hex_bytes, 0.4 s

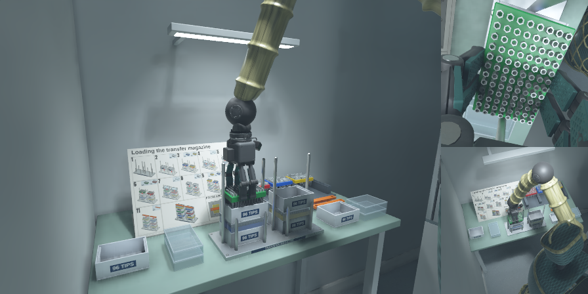R 59 256 679, 1 100 1, 41 0 -91, 73. Base. Camera 423, 0 18 98, 100 0 0

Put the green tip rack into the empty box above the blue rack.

7FA7FA8F1800800800736800800800
